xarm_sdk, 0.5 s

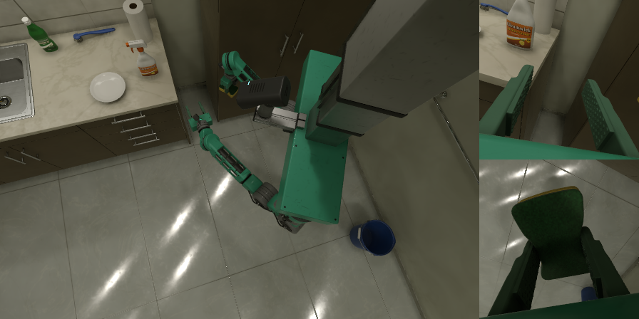R 387 -369 118, 0 0 -100, -37 -93 0, 46. L 542 -193 160, 60 -79 -15, -80 -60 0, 60. Base. Camera 256 397 1392, -2 -28 -96, -97 -23 9
right.set_servo_cartesian([386.7, -368.9, 118.5, 179.8, 0.0, -21.9])
right.set_gripper_position(377)
left.set_servo_cartesian([542.1, -192.6, 160.1, -178.7, -81.2, -54.2])
left.set_gripper_position(489)
base.move(0.0, 0.0, 0.0)

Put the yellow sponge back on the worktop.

right.set_servo_cartesian([385.4, -370.7, 118.7, 179.9, 0.0, -21.9])
right.set_gripper_position(358)
left.set_servo_cartesian([541.1, -194.3, 159.9, -179.1, -81.2, -53.7])
base.move(61.9, -0.7, 5.2)
